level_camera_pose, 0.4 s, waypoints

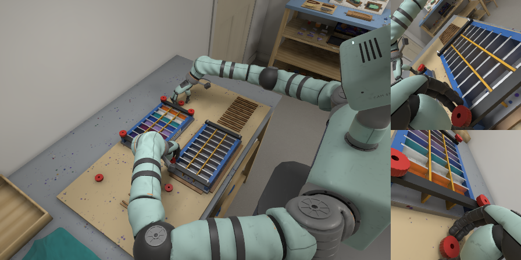R -27 755 870, 1 100 0, -95 1 -31, 36, tips 13 15 105, 20 64 105, 6 64 105. L -48 708 503, 0 100 -1, -46 -1 -89, 32, tips 13 -17 105, 20 -61 105, 5 -62 105. Base. Camera 784, 4 73 68, 100 -5 0
R493689468501600500405501469036t500500500i500500500m500500500 L488677376500600499454499411032t500500500i500500500m500500500 B500500500

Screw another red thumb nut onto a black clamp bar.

R493689468501600500405500469023t500508500i500493500m500494500 L488677376500600499454499411031
